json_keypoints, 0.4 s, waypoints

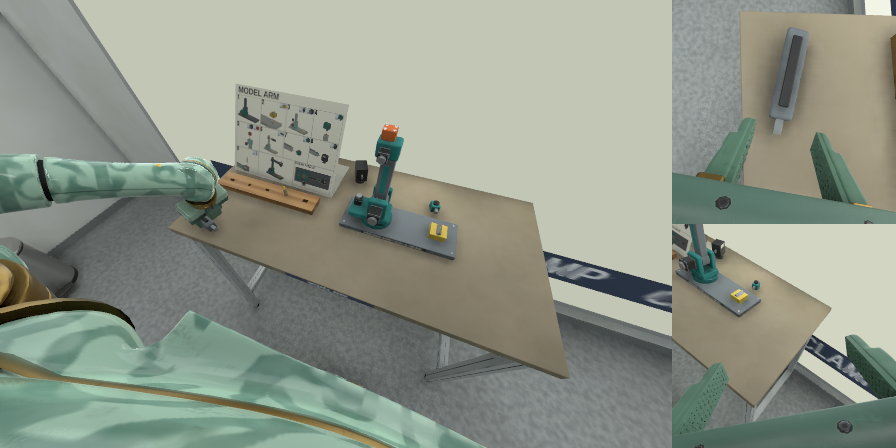R 290 -471 353, 77 40 -50, 61 -69 38, 110. L 382 524 77, 11 43 -90, 97 -25 0, 53. Base. Head 21 52. Camera 125 27 579, 57 22 -79, 36 -93 0
{"right": {"points": [197.8, -518.9, 412.5, 250.2, -425.7, 327.7, 329.7, -515.6, 377.7]}, "left": {"points": [368.5, 472.7, 185.2, 417.2, 514.8, 77.6, 346.5, 532.7, 77.3]}, "base": [0.0, 0.0, 0.000], "head": [0.367, 0.909]}

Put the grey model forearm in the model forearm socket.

{"right": {"points": [197.8, -519.0, 412.4, 250.2, -425.8, 327.6, 329.7, -515.7, 377.6]}, "left": {"points": [377.1, 523.1, 125.1, 425.5, 565.0, 17.2, 354.8, 582.9, 17.2]}, "base": [0.1, 0.0, 0.000]}
